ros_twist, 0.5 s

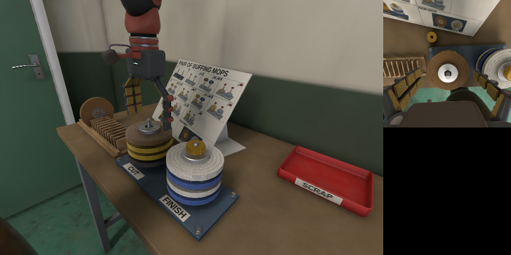R 488 -114 144, 1 0 -100, -48 -88 -1, 132. Base. Camera 87 -328 344, 87 21 -44, 25 -97 4

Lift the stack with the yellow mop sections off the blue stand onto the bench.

twist: {linear: {x: -0.002, y: -0.001, z: -0.123}, angular: {x: 0.00, y: 0.00, z: 0.00}}
gripper: {position: 0.132}
cmd_vel: {linear: {x: 0.000, y: 0.000}, angular: {z: 0.000}}
